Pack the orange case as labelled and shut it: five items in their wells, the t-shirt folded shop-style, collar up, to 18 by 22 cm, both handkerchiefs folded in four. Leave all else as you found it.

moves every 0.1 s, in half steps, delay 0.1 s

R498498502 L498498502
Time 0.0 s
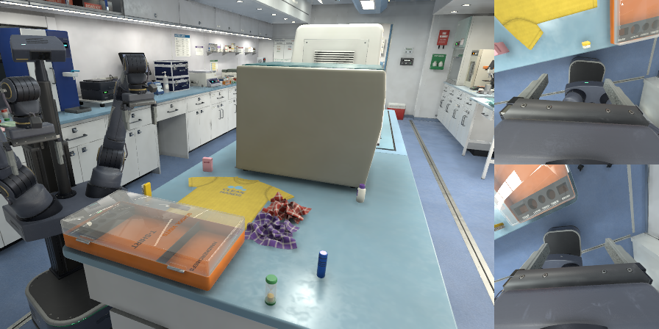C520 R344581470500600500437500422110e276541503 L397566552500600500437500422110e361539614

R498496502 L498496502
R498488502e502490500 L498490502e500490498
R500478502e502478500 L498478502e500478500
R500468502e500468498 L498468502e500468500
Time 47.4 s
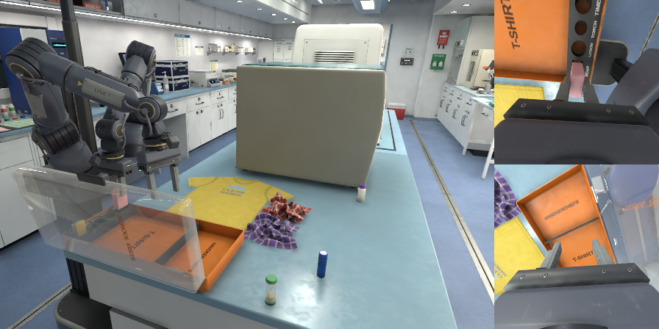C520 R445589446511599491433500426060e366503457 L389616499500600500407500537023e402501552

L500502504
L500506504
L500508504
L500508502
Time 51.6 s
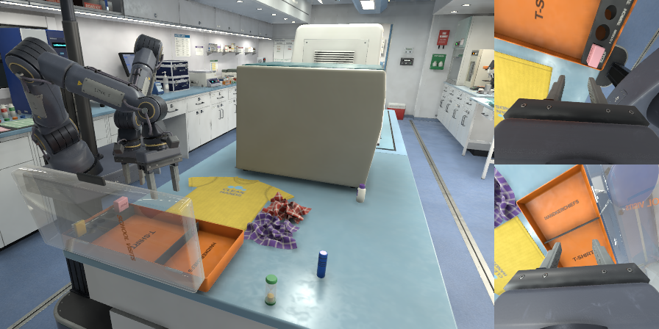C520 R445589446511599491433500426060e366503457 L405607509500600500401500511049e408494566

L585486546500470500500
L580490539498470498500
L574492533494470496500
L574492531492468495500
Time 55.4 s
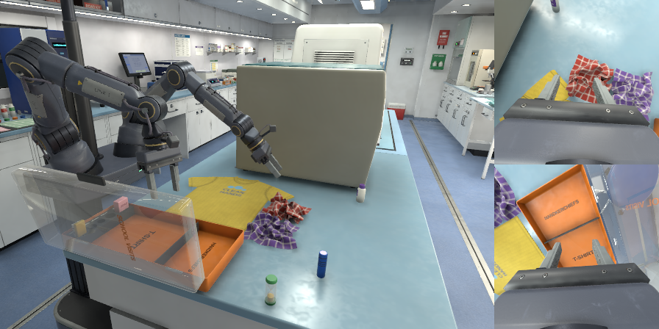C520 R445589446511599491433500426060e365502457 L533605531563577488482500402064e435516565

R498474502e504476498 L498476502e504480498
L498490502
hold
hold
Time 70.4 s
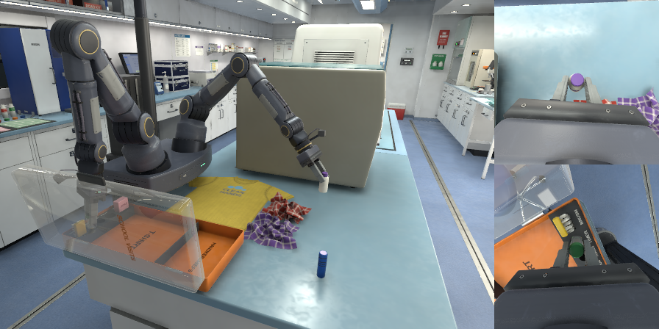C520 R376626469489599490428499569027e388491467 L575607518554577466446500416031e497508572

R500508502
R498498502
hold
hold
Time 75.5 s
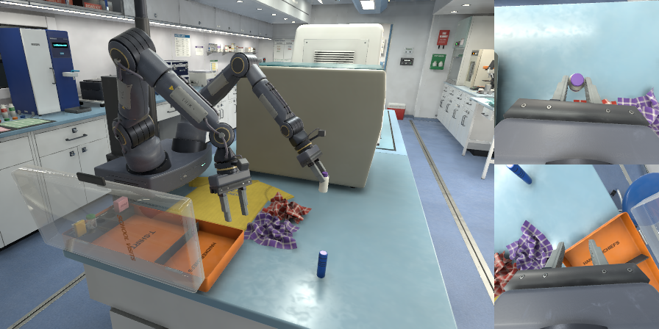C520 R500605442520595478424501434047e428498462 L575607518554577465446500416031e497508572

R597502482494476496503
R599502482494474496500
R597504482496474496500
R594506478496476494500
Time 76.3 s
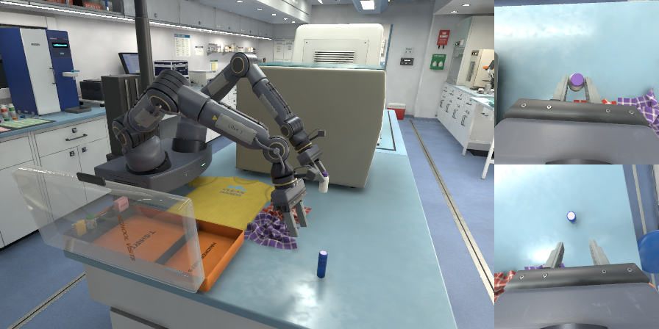C520 R541611432531593481447500415050e452524456 L575607518554577466446500416031e497507572

R543520485498498498500
R529514490498498498500
R514506497
hold
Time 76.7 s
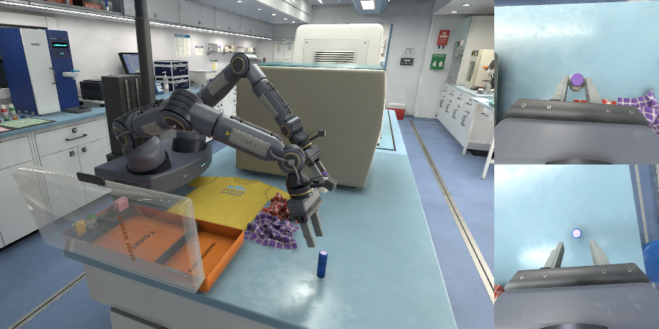C520 R549615429532593481448500414050e457533457 L575607518554577465446500416031e497507572

hold
hold
hold
R502506498500500500497
R506516494500500500496
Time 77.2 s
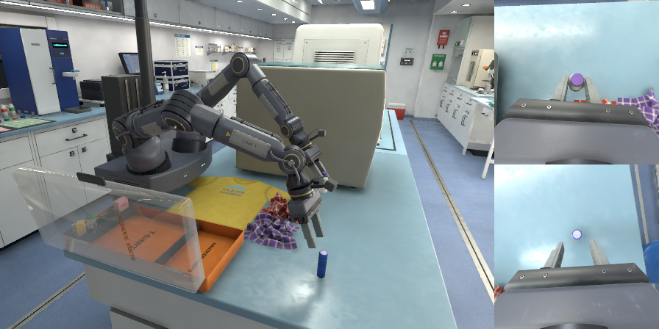C520 R549615429532593481448500414050e458534457 L575607518554577465446500416031e497507572

R511528493
R512536493498500498500
R512540493498500498496
R511536493
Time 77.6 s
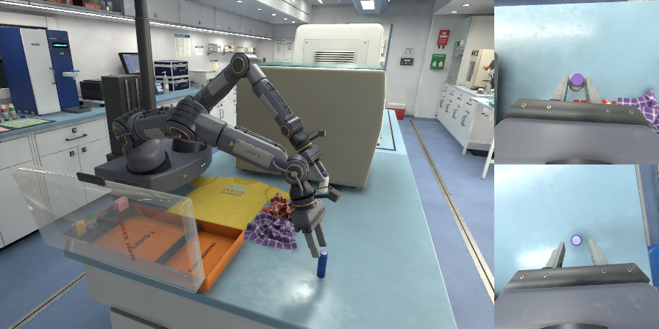C520 R552624426532593481448500414042e461541457 L575607518554577466446500416031e497507572

R508526495500500500496
R504516498
R502506502
hold
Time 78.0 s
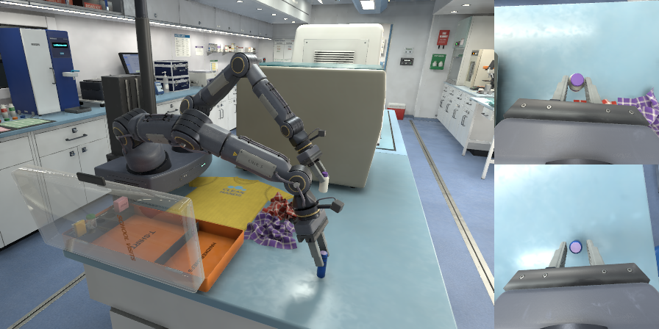C520 R553627426532593481448500414038e463546458 L575607518554577466446500416031e497507572

hold
R498496502500500500496
hold
R498498502500500500496
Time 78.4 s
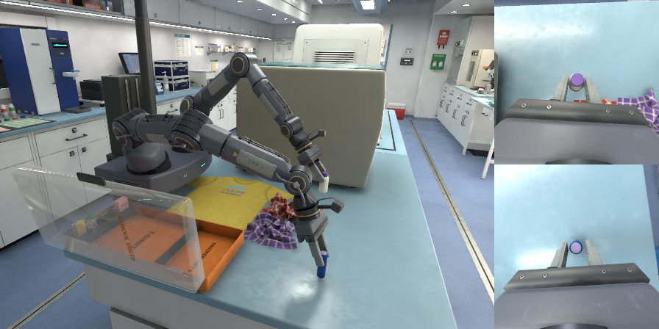C520 R553627426532593481448500414034e463546458 L575607518554577465446500416031e497507572

hold
R498498502500500500496
hold
R498498504498500500496
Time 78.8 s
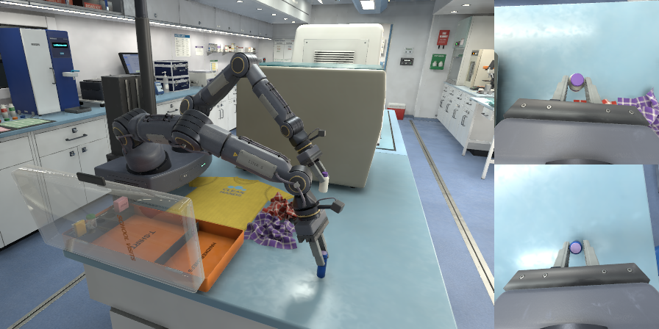C520 R553627426532593481448500414026e463546458 L575607518554577465446500416031e497507572

hold
R498498502500500500496
hold
hold
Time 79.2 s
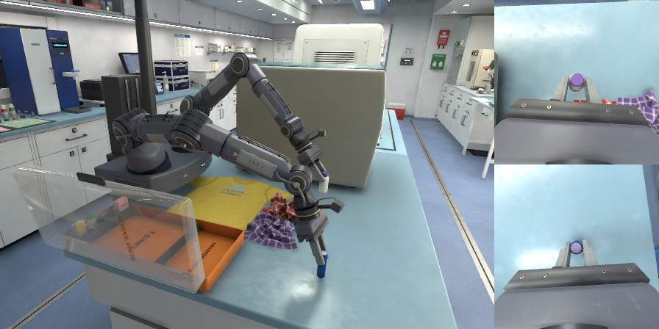C520 R553627426532593481448500414022e463546458 L575607518554577465446500416031e497507572

hold
R496476504
R494454504
R486432507500504500500
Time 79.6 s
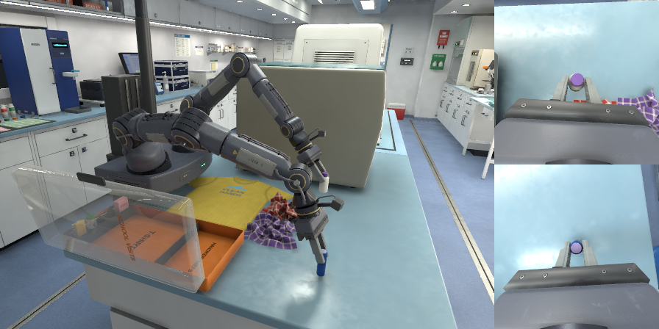C520 R553623426532593481448500414022e462542458 L575607518554577466446500416031e497507572

R473426514500508500500
R453432521500514500500
R430450527500520500500e452416497
R420468533500520500500e450422501
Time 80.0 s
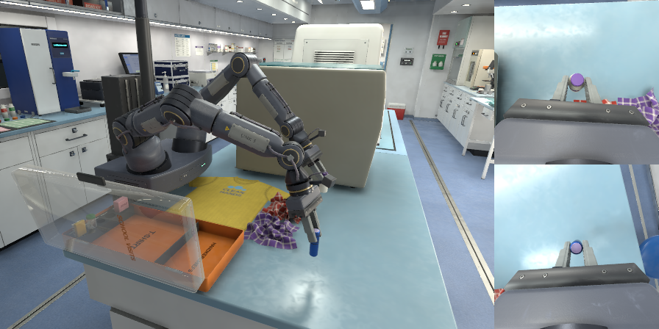C520 R543609430531592477440500420022e454525458 L575607518554577466446500416031e497507572

R416476535500520500500e453428507
R418482535502520502500
R418488533502522502500
R420492531500526500500
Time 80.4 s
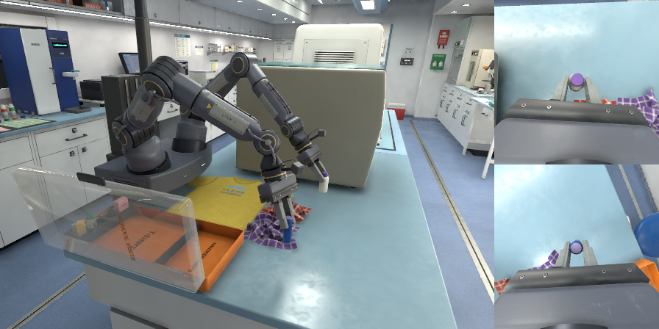C520 R525606437526593473428500431022e443509461 L575607518554577466446500416031e497507572

R422494527500530500500
R424494525500532500500
R426496523500532502500
R426496521500530502500
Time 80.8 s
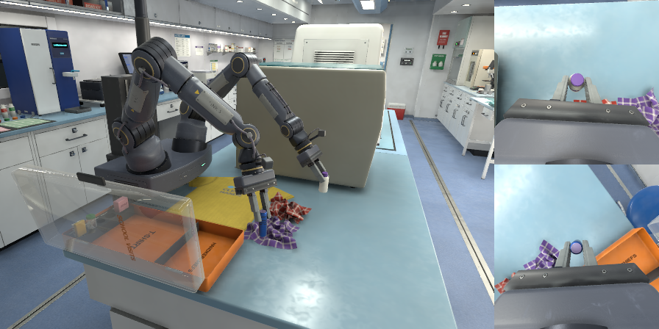C520 R509605442520592467414500449022e438499467 L575607518554577466446500416031e497508572

R429496517500530500500
R427496515500532500500e475478512
R429498515500530502500
R439498512500526500500
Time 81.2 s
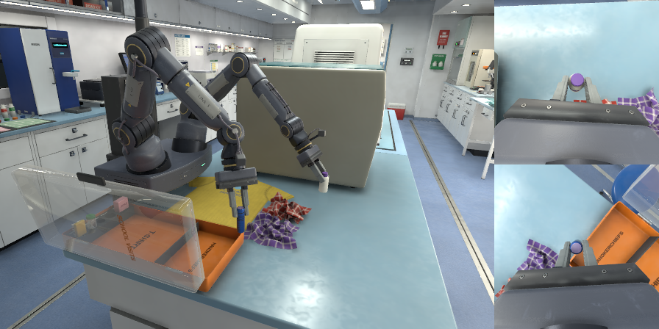C520 R493605445512592464405500470022e432493471 L575607518554577465446500416031e497508572

R451498511500522500500
R461498507502518502500
R472498504500512500500
R484498503500506500500
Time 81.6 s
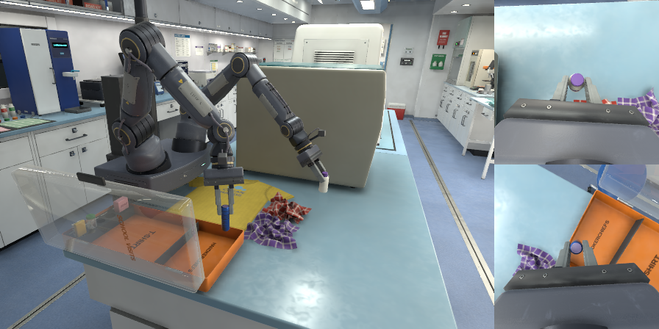C520 R484605446507593463401501484022e429491473 L575607518554577465446500416031e497508572

hold
R500498502
hold
hold
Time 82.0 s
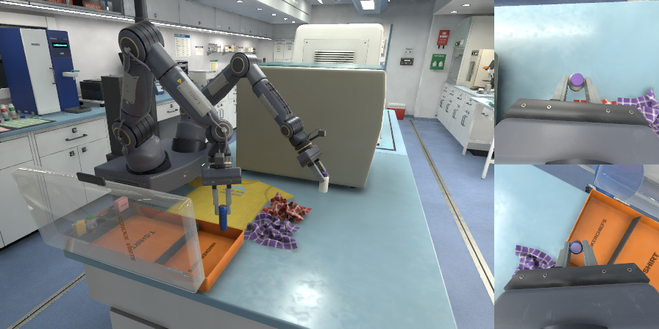C520 R484604446506593463401500484022e429491473 L575607518554577466446500416031e497508572

hold
B497500500
B488499500
B475499500
B462498500
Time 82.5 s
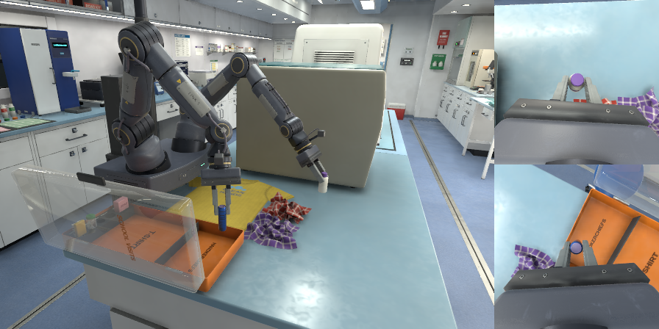C520 R480605448506593463401500484022e424490475 L570607520553577466446500416031e491507574

B452498499
B443497499
B439497500
B438497500
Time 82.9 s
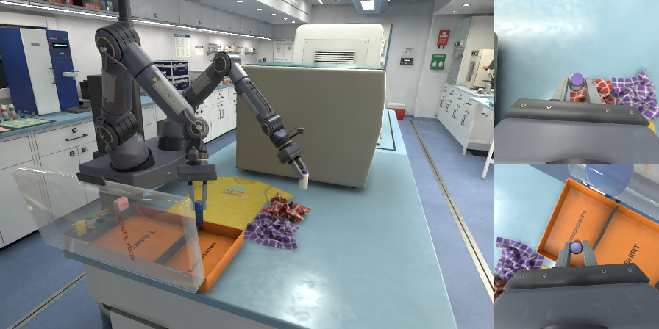C520 R460604455506593463401500484022e401490482 L550607526554577465446500416031e469507582

B441497499
B445497499
B452497500
B464498500
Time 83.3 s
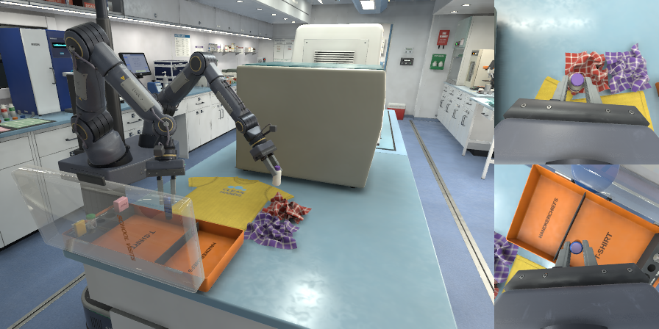C520 R436604463506593463401500484022e379491490 L526607534554577465446500416031e447508589

B474499500
B488500500
hold
hold
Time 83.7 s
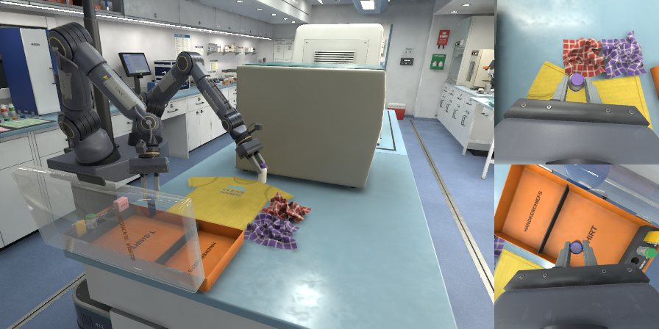C520 R427604466506593463401500484022e373491492 L518607537554577465446500416031e441508592

hold
hold
hold
hold
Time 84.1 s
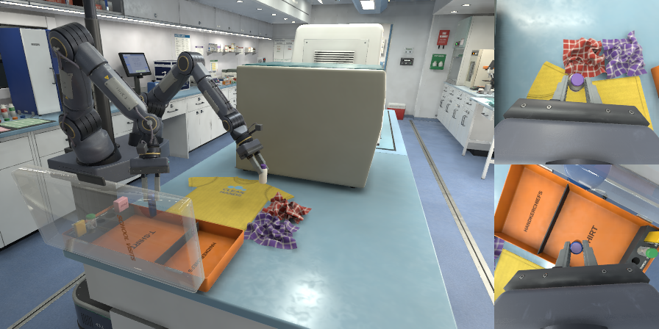C520 R428604466506593463401500484022e373491492 L518607537554577465446500416031e440507592

hold
hold
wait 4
R484498507500506500500 L484496505500508500500
R465498510500514500500 L467494508500516500500
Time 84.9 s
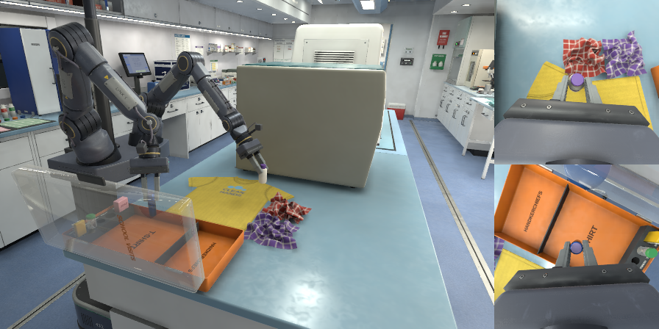C520 R426605466505593463401500486022e372490493 L517607537553577464444500417031e441507593

R449498515500520500500 L451492511500522500500
R441498518500524500500 L439492512498528500500
R439500516500526500500 L435492512498530500500
R439500516500526500500 L433492514500530500500
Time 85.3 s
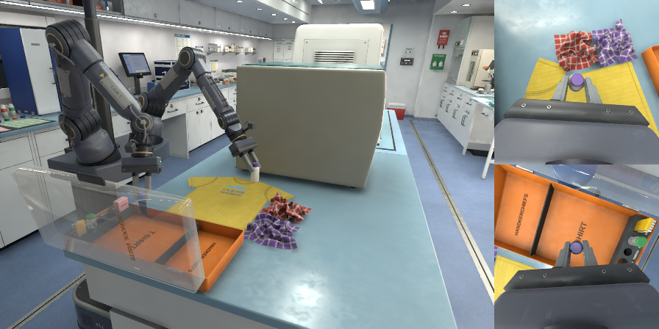C520 R416605469500593463400501500022e368487495 L507606539546577456431500428031e442502604

R439500516500528502500 L431494512500532500500
R441502516500528502500 L427494513500532500500
R441502514500528500500 L427496513500532500500
R443502514500526500500 L425496513500530500500
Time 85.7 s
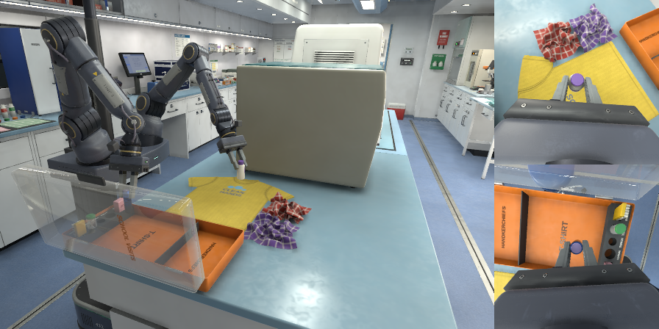C520 R404605472492593463402500521022e364485497 L492604542535577446416500446031e443499617

R445502512500522500500 L425498515500530500500
R447502511500520500500 L421500515500530500500
R449504511500518500500 L419500515500530502500
R447504511500518502500 L417500515500532502500
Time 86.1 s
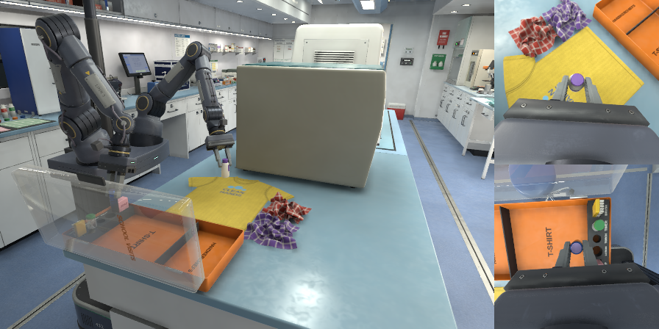C520 R392606474487593465407501537022e360484498 L475604545522577440406501466031e444499629

R451506511500518502500 L417500515500532500500
R459510509500516500500 L419500513500530500500
R467520508500512500500 L429500509500526500500
R480526507500506500500 L445498508498522500500
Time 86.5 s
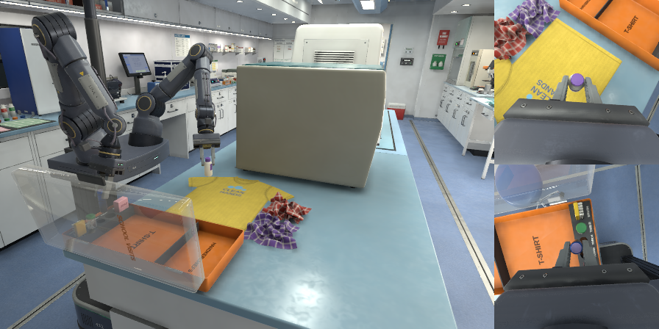C520 R382608476482593467413500548022e359484498 L458604548508577437401501488031e445501638

R488530505 L462498505498518502500
R494528506 L474500504500512502500
R496516504
L494498502
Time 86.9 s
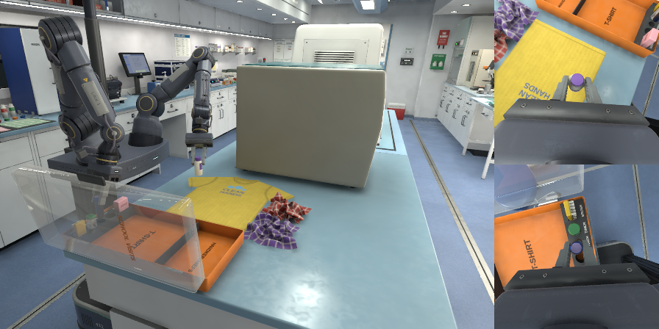C520 R380614477481593468413500550022e365486496 L451604549500577436400500500031e447504642

L496498502
hold
hold
hold
hold
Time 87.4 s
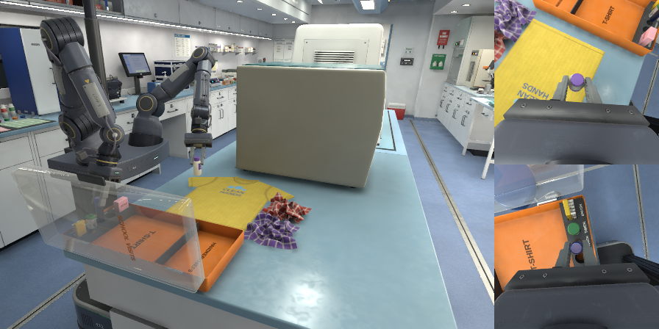C520 R380615477481593468413500550022e365486496 L450604549500577436400500500031e447504642

R498500500 L498500500
hold
R498500500
L498498500
R498498500
hold
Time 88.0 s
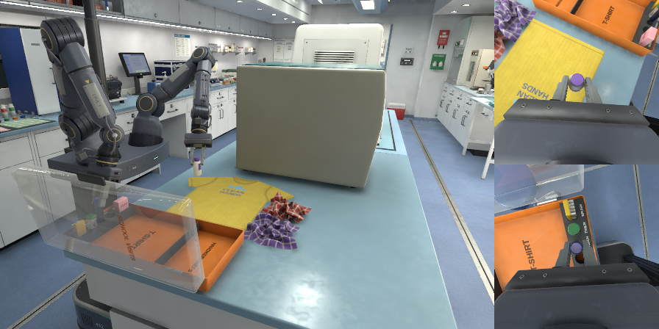C520 R380615477481593468413500550022e365486495 L450604548500577436400500500031e447504642

R498500502
R498502506
R498504506
R498506504
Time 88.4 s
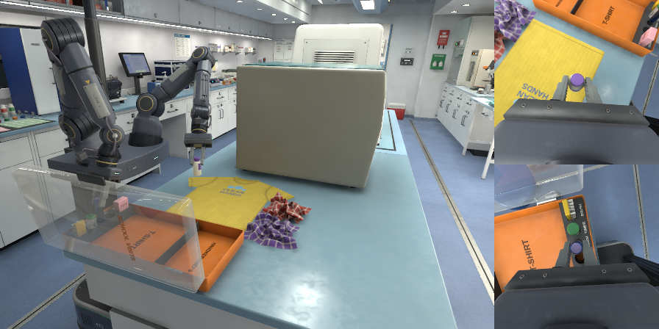C520 R380616477481593468413500550022e366487495 L450604548500577436400500500031e447504642

R498508502
R498508502
R498510500
R498510500e511510489
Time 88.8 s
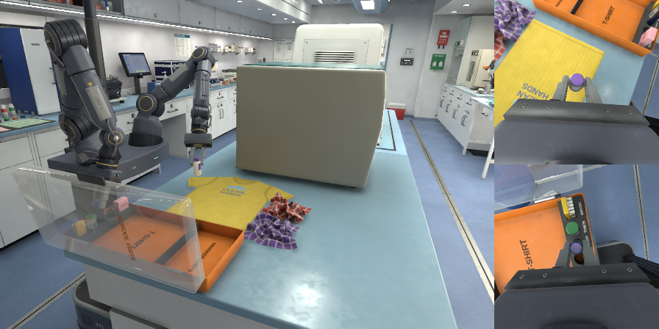C520 R380618477481593468413500550022e369488494 L450604548500577436400500500031e447504642

R500510502e511510489
R500510502
R498510500
R498510500
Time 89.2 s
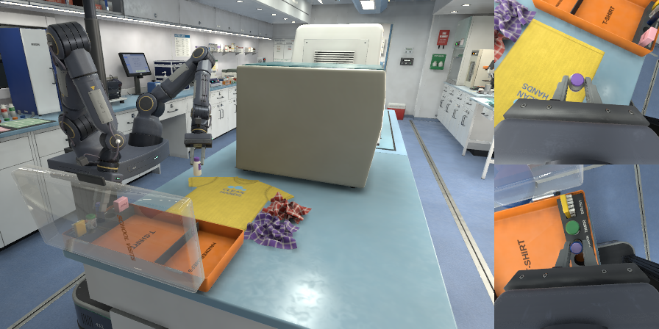C520 R380620477481593468413500550022e371490492 L450604548500577436400500500031e447504642

R498510502
R498510502
R498510502
R498510502
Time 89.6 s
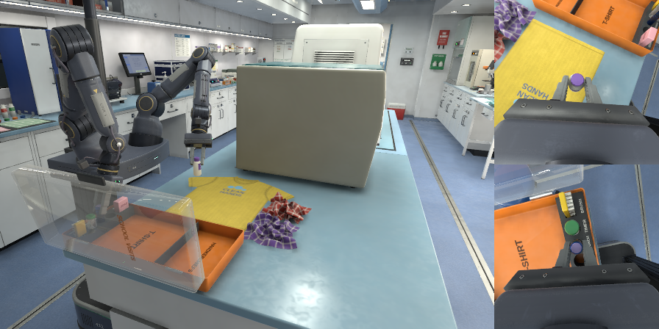C520 R380623477481593468413500550022e374492491 L450604548500577436400500500031e447504642

R500510502
R500510502
R498510500
R498510500
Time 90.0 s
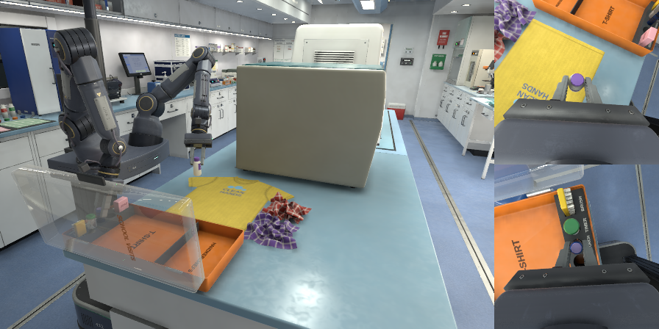C520 R380625477481593468413500550022e377494490 L450604548500577436400500500031e447504642

R498508502
R498498502
hold
hold
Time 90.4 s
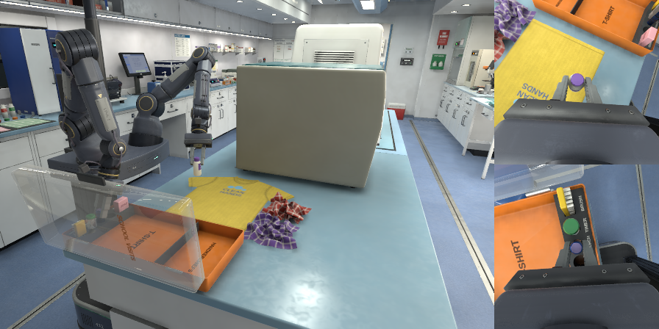C520 R380625477481593468413500550022e377494490 L450604548500577436400500500031e447504642

hold
hold
hold
R500500502500500500514
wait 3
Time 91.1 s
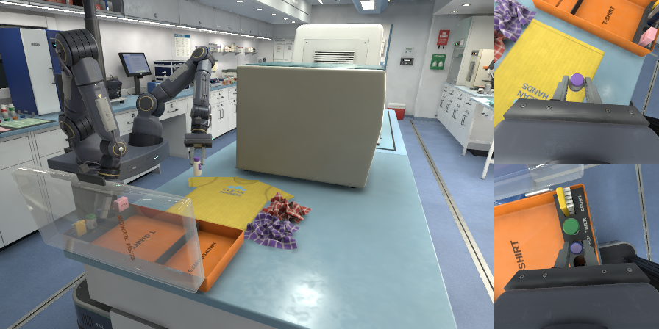C520 R380626477481593468413500550036e377494490 L450604548500577436400500500031e447504642

hold
hold
R500476504 L496498500
R502452506 L494498498
R504436506502494498500 L488498495500502500500
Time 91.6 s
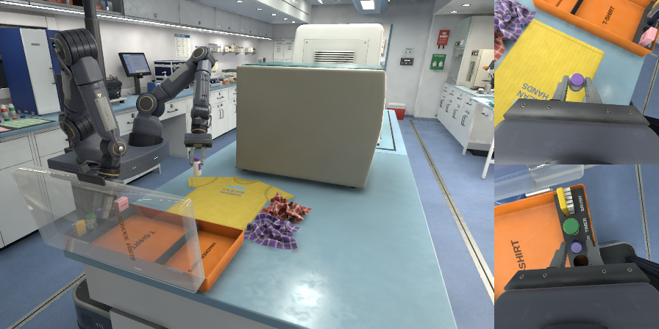C520 R380621478481593468413500550036e372490492 L450604548500577436400500500031e447504641

R510430501504486498500 L481498491500506500500
R523442489508478497500 L469496486500510500500
R535456480512472497503 L459496481500512500500
R546466473514470495500 L450496475500514500500
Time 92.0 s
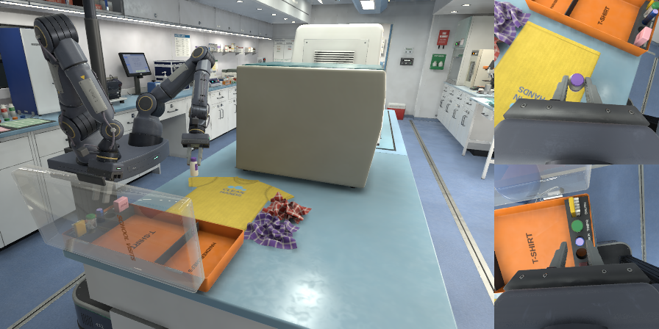C520 R384609477487595470408500539036e356483498 L445604545497577436400500505031e447503638

R552470467512470495504 L446494472500514500500
R554472467512468497500 L444494470500514500500
R554472471512466497500 L444496468500514500500
R550472477510468499500 L446498468500512500500
